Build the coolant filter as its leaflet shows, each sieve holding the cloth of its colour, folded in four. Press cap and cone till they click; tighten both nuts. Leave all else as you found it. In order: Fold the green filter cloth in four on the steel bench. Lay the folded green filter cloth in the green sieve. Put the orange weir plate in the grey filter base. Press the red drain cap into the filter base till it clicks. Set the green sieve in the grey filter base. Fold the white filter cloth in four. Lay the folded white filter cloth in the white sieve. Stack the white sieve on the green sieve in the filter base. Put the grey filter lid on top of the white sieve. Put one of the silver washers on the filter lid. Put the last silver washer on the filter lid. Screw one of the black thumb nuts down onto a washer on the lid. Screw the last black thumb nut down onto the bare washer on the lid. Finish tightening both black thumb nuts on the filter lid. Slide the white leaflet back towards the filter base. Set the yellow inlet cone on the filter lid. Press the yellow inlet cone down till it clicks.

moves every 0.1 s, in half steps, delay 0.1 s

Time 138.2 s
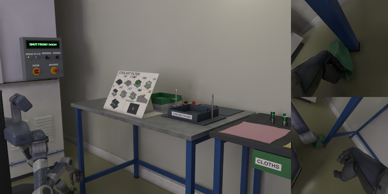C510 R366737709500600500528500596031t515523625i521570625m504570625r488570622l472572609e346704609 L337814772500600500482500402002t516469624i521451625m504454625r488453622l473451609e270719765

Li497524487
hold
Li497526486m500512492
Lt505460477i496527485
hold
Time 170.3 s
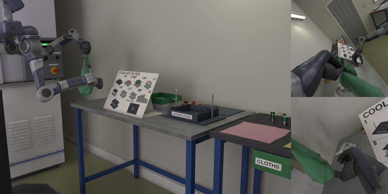C510 R402559747448534578583500556031t515523625i521570625m504570625r488570622l472572609e347563645 L380504784525594476433535566000t518455621i522449626m505456624r488453622l473451609e289506800

hold
hold
hold
hold
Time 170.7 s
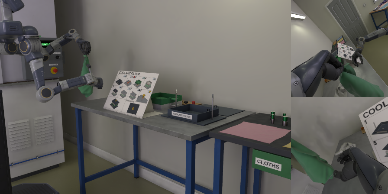C510 R402559747448534578583500556031t515523625i521570625m504570625r488570622l472572609e347563645 L380504784525594476433535566000t518455621i522449626m505456624r488453622l473451609e289506800

hold
hold
hold
R495498496 L495498496 B501500500
R494498495 L494498495 B503500500
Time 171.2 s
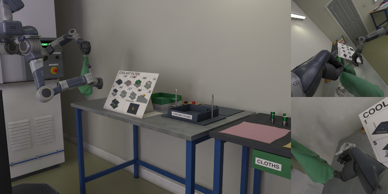C510 R402559747448534578583500556031t515523625i521570625m504570625r488570622l472572609e347563645 L380504784525594476433535566000t518455621i522449626m505456624r488453622l473451609e289506800

R491500492 L491500492 B504500500
R489500491 L489500491 B506500500
R487498487 L486498489 B508500500
R486498486 L483498486 B510500500
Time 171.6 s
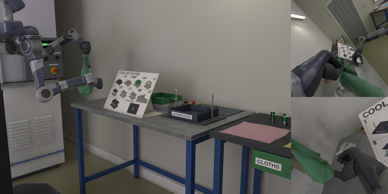C510 R401559747448534578583500555031t515523625i521570625m504570625r488570622l472572609e345564647 L380504784525594476433535566000t518455621i522449626m505456624r488453622l473451609e290508802

R483500483 L481500485 B511500500
R478500482e476504501 L481500482 B512500500
R477500481 L478498479 B513500500
R477498478 L477498478 B514500500
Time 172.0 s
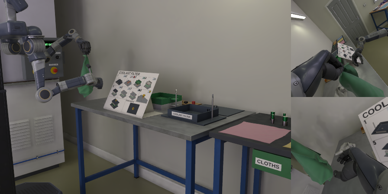C510 R401559747448534578583500555031t515523625i521570625m504569625r488570622l472572609e343565650 L380504784525594476433535566000t518455621i522449626m505456624r488453622l473451609e291510805

R477498478 L477498478 B515500501
R477500478 L475500477 B516500501
R475500477 L475500477e482506506 B516500500
R475498477 L475498477e485504506 B516500500
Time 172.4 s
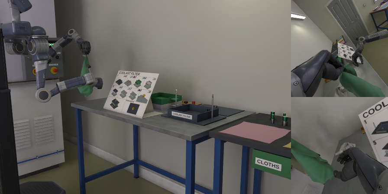C510 R401559747448534578583500555031t515523625i521570625m504570625r488570622l472572609e339566659 L380504784525594476433535566000t518455621i522449626m505456624r488453622l473451609e292513810

R474498476 L474498476 B516500500
R474498476 L474500476 B516500500
R475498477 L478498477 B515500500
R478500479 L478498479 B514500500
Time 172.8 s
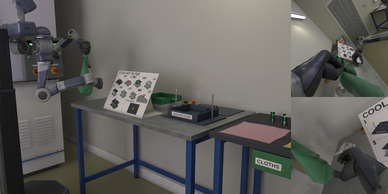C510 R401559747448534578583500555031t515523625i521570625m504569625r488570622l472572609e335567673 L380504784525594476433535566000t518455621i522449626m505456624r488453622l473451609e294515816

R478500479 L478498479 B513500500
R480498481 L478498479 B513500500
R481498482 L481498482500502500500 B512500500
R484500484 L486500486 B510500500
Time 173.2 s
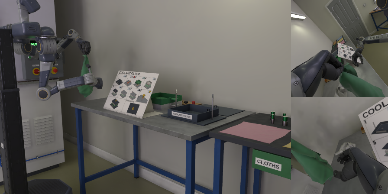C510 R401559747448534578583500555031t515523625i521570625m504570625r488570622l472572609e333566684 L379504784525594476433535566000t518455621i522449626m505456624r488453622l473451609e296518820

R487500487 L487500487 B508500500
R489498488 L487498487 B507500500
R490498490 L490498490 B505500500
L495498493 B503500500
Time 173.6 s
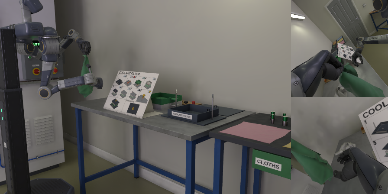C510 R401559747448534578583500556031t515523625i521570625m504570625r488570622l472572609e332565691 L380504784525594476434535566000t518455621i522449626m505456624r488453622l473451609e298519822

R495500496 L497498495
hold
hold
hold
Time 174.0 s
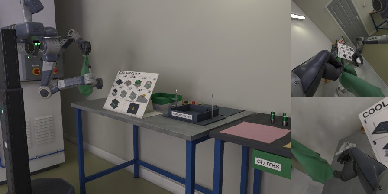C510 R401559747448534578583500556031t515523625i521570625m504570625r488570622l472572609e332565692 L380504784525594476434535566000t518455621i522449626m505456624r488453622l473451609e298519823

hold
hold
hold
hold
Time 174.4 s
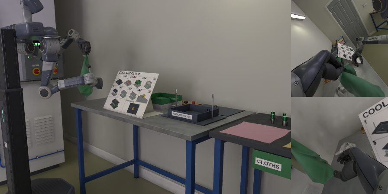C510 R401559747448534578583500556031t515523625i521570625m504570625r488570622l472572609e332565692 L380504784525594475434535566000t518455621i522449626m505456624r488453622l473451609e298519823

hold
hold
hold
hold
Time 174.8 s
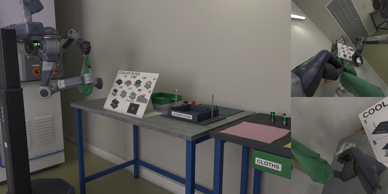C510 R401559747448534578583500556031t515523625i521570625m504570625r488570622l472572609e332565692 L380504784525594476434535566000t518455621i522449626m505456624r488453622l473451609e298519823

hold
hold
hold
hold
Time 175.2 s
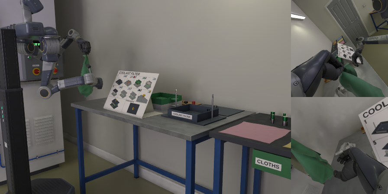C510 R401559747448534578583500556031t515523625i521570625m504569625r488570622l472572609e332565692 L380504784525594476434535566000t518455621i522449626m505456624r488453622l473451609e298519823

hold
hold
hold
hold
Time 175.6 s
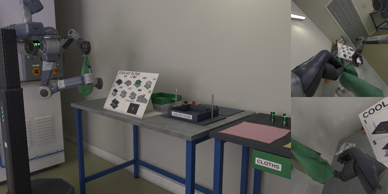C510 R401559747448534578583500556031t515523625i521570625m504570625r488570622l472572609e332565692 L380504784525594476434535566000t518455621i522449626m505456624r488453622l473451609e298519823

hold
hold
hold
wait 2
L498496499503510500500
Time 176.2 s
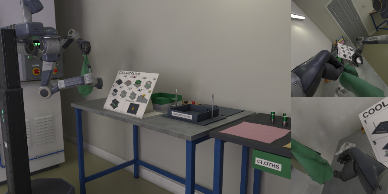C510 R401559747448534578583500556031t515523625i521570625m504570625r488570622l472572609e332565692 L380504784525594476434535566000t518455621i522449626m505456624r488453622l473451609e298519823

L500494500504522501500
L503492500504526501500
L503492500504526501500
L501494498506526502500
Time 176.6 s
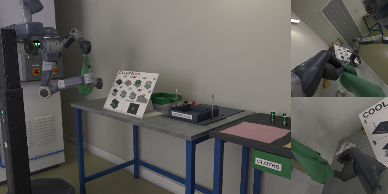C510 R401559747448534578583500556031t515523625i521570625m504570625r488570622l472572609e332565692 L380503784521594475443533575000t518455621i522449626m505456624r488453622l473451609e302516823

L501494498506526502500
L500494500504526501500
L502492501504526501500
L503492500506526502500
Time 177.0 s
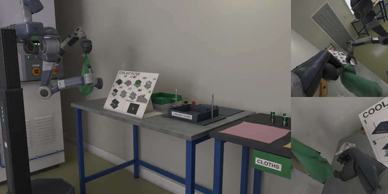C510 R401559747448534578583500556031t515523625i521570625m504569625r488570622l472572609e332565692 L380502784515596475458529586000t518454621i522449626m505457624r488453622l473451609e308511821

L501494498506524502500
L501494498504524501500e524468494
L500494500504526501500e519462495
L500492500506526502500e521456494
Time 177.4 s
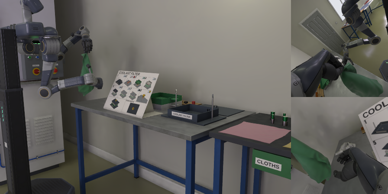C510 R401559747448534578583500556031t515523625i521570625m504570625r488570622l472572609e332565692 L381501785508597476478525594000t518454621i522448626m505457624r488453622l473451609e315503820

L500494500506526502500e518452494
L501494498504526501500e516452493
Re501502496 L502494501504524501500e520452488
L501494498506526502500e520446485
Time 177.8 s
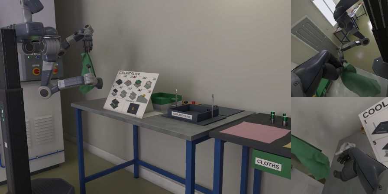C510 R401560747448534578583500556031t515523625i521570625m504570625r488570622l472572609e332565692 L382500785503598478497522598000t518454621i522448626m505457623r488453622l473451609e319492818

L501494498506526502500e511426486
L501494498504522501500e500416487
L498494499503518500500t503470481e498414483
L497494500502514501500e503416474
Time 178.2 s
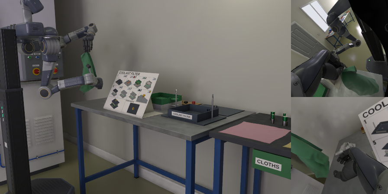C510 R401559746448534578583500556031t515523625i521570625m504570625r488570622l472572609e332565691 L382499785498598482513518597000t518454621i522448626m505458623r488453622l473451609e320480816

L499496502502508501500e504446477
Le505480488
hold
hold
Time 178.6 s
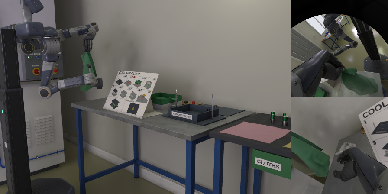C510 R401559746448534578583500556031t515523625i521570625m504570625r488570622l472572609e332565692 L382498786496598483520518596000t518454621i522448626m505458623r488453622l473451609e320468812

hold
hold
hold
hold
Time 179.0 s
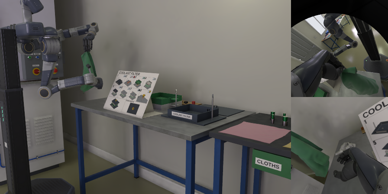C510 R401559746448534578583500556031t515523625i521570625m504570625r488570622l472572609e332565691 L382498786496598483519518597000t518454621i522448626m505458623r488453622l473451609e320468812

hold
hold
hold
hold
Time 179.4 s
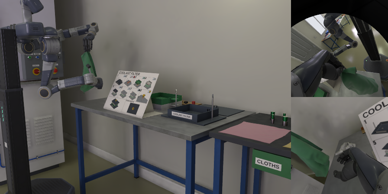C510 R401559746448534578583500556031t515523625i521570625m504570625r488570622l472572609e332565691 L382498786496598483519518597000t518454621i522448626m505458623r488453622l473451609e320468812

hold
hold
hold
hold
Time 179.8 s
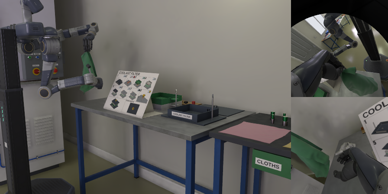C510 R401559746448534578583500556031t515523625i521570625m504570625r488570622l472572609e332565691 L382498786496598483519518597000t518454621i522448626m505458623r488453622l473451609e320468812

hold
hold
hold
hold
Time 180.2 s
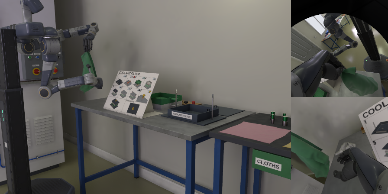C510 R401559746448534578583500556031t515523625i521570625m504570625r488570622l472572609e332565691 L382498786496598483519518597000t518454621i522448626m505458623r488453622l473451609e320468812

hold
hold
hold
hold
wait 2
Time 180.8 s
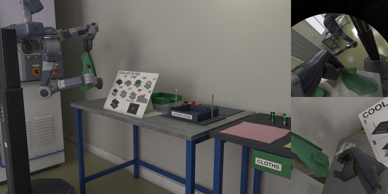C510 R401559746448534578583500556031t515523625i521570625m504570625r488570622l472572609e332565691 L382498786496598483519518597000t518454621i522448626m505458623r488453622l473451609e320468812

hold
hold
hold
hold
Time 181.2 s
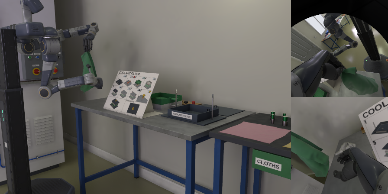C510 R401559746448534578583500556031t515523625i521570625m504570625r488570622l472572609e332565691 L382498786496598483519518597000t518454621i522448626m505458623r488453622l473451609e320468812

hold
hold
hold
hold
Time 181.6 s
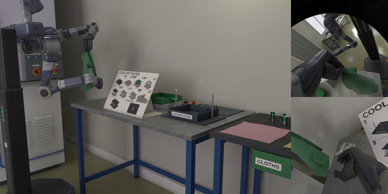C510 R401559746448534578583500556031t515523625i521570625m504570625r488570622l472572609e332565691 L382498786496598483519518597000t518454621i522448626m505458623r488453622l473451609e320468812

hold
hold
hold
R506490521506498505500t500502500r500499500l500499500
R516482544512494510500t500501500i500499500
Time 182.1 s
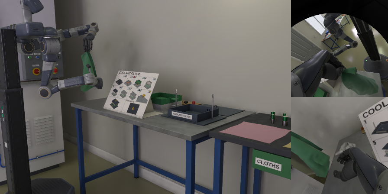C510 R401559746448534578583500556031t515523625i521570625m504570625r488570622l472572609e332565691 L382498786496598483519518597000t518454621i522448626m505458623r488453622l473451609e320468812

R519478552514494511500
R522478552515496510500
R521478553515496510500
R519478552515494513500e573496446
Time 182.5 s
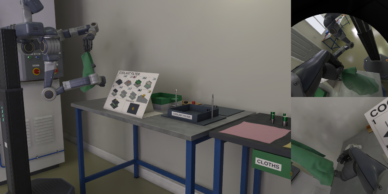C510 R405555757442522578580500559030t515525625i521569625m504569625r488569622l472571609e343567679 L382498786496598483519518597000t518454621i522448626m505458623r488453622l473451609e320468812

R519476552515496513500e576492462 L496498499
R519476552515496510500
R519478552515496510500
R518478551514496511500
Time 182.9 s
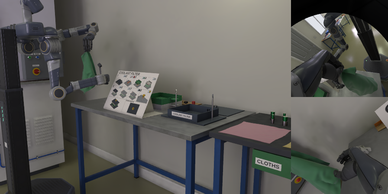C510 R410550769437509577577500564029t515525625i521569625m504569625r488569622l472571609e360565669 L382498786496598483519517597000t518454621i522448626m505458623r488453622l473451609e320468812

R510486532509498508500
R502494510
hold
hold
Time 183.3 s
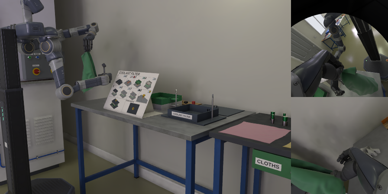C510 R413547776434500576576500566029t515525625i521569625m504569625r488569622l472571609e369563669 L382498786496598483519518597000t518454621i522448626m505458623r488453622l473451609e320468812

hold
hold
hold
hold
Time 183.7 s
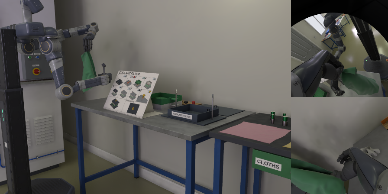C510 R413546776435500576576500565029t515525625i521569625m504569625r488569622l472571609e368563669 L382498786496598483519517597000t518454621i522448626m505458623r488453622l473451609e320468812

hold
hold
hold
hold
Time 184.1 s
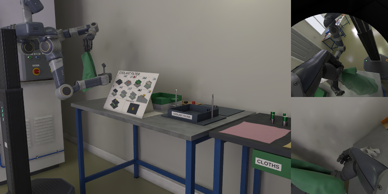C510 R413547776435500576576500565029t515525625i521569625m504569625r488569622l472571609e368563669 L382498786496598483519518597000t518454621i522448626m505458623r488453622l473451609e320468812

hold
hold
hold
hold
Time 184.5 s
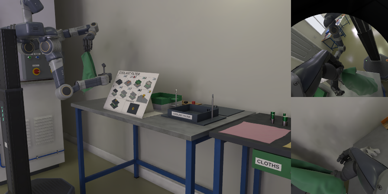C510 R413547776435500576576500565029t515525625i521569625m504569625r488569622l472571609e368563669 L382498786496598483519518597000t518454621i522448626m505458623r488453622l473451609e320468812

hold
hold
hold
hold
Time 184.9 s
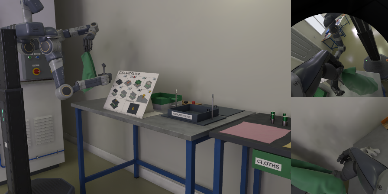C510 R413547776435500576576500565029t515525625i521569625m504569625r488569622l472571609e368563669 L382498786496598483519518597000t518454621i522448626m505458623r488453622l473451609e320468812

hold
hold
hold
R495500478492498491500 L500500500498486499500
R494500456483496483500 L504500501494472498500e478518526
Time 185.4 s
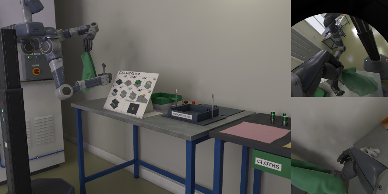C510 R413547776435500576576500565029t515525625i521569625m504569625r488569622l472571609e368563669 L382498786496598483519518597000t518454621i522448626m505458623r488453622l473451609e320468812

R494500451478496479500 L506498502493468496500e474530531
R494502451479494478500 L506498502494468498500
R495502449479494478500 L506498502493468499500e471528525
R495502452478494479500 L507500501491468498500e471534525
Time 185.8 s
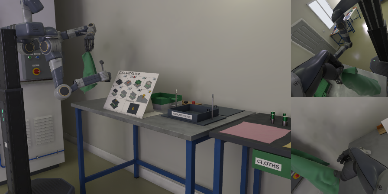C510 R412548766434520573574499567029t515525625i521569625m504569625r488569622l472571609e367563666 L385498786502598479498521598000t518454621i522448626m505458623r488453622l473451609e313472818

R495502452478494479500 L509500502493466496500e468534526
R494502451480494481500 L507498504494466498500e469528521
R493502452481494479500 L506498502494468498500e469522519
R493502452479494478500 L504498501494468498500
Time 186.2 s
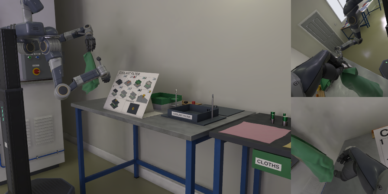C510 R411550753437544564571499571029t515525625i521569625m504569625r488569622l472571609e368562660 L387498787510596475471527592000t518454621i522448626m505458623r488453622l473451609e305479825

R494502451478494479500e513486472 L507500501494468498500
R495502452478494479500e514486470 L507500501494468498500
R494502454478494479500e510488475 L507498501493468496500
R493504458481494482500e507490479 L504498501493470496500
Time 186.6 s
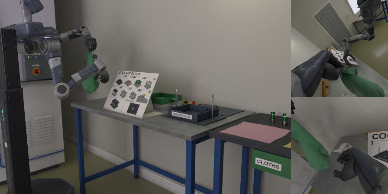C510 R411551744442561554568499573029t515525625i521569625m504569625r488569622l472571609e369560656 L390498787516595474452531582000t518454621i522448626m505458623r488453622l473451609e299480827

R495502472489496488500 L502500501496482499500
hold
hold
hold
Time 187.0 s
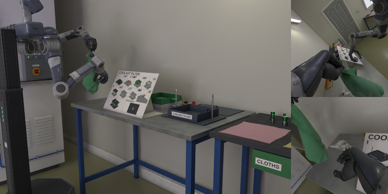C510 R410552737447571547566500575029t515525625i521569625m504569625r488569622l472571609e369559653 L391498787521594473442534574000t518454621i522448626m505458623r488453622l473451609e294481828

hold
hold
L495498496
hold
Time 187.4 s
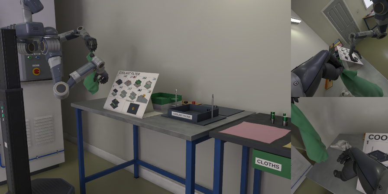C510 R410552738447571547566500575029t515525625i521569625m504569625r488569622l472571609e369559653 L391498787521594473442534574000t518454621i522448626m505458623r488453622l473451609e294481828

L498498499
hold
hold
hold
